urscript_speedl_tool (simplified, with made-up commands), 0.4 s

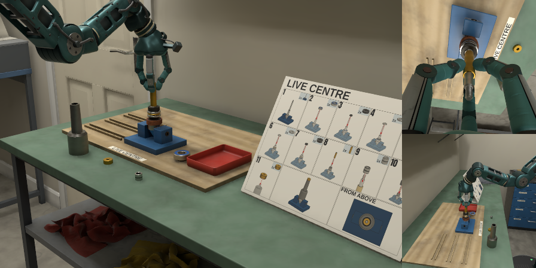R -142 361 1494, 0 100 0, -89 0 -46, 13, tips 0 -15 152, 13 8 153, -13 7 153. Camera 552, 0 32 95, 100 1 0

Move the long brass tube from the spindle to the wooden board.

speedl(in_tool([-0.001, 0.001, -0.021, 0.00, 0.00, 0.00]), a=5)
rq_move(255)
set_thumb([0.000, 0.015, -0.009])
set_index([-0.022, -0.012, -0.014])
set_middle([0.020, -0.012, -0.013])
